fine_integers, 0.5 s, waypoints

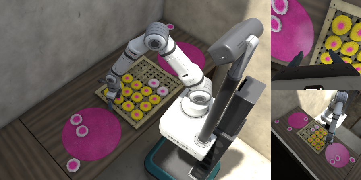R 461 229 99, -2 9 -100, 29 -95 -9, 89. Base. Camera -155 822 1360, 36 -47 -80, -79 -62 1
46139,22899,9878,-30174,-4448,129,8948,0,0,0

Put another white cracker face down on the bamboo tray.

50138,40051,8251,-27323,-9650,-6188,8948,6,0,0
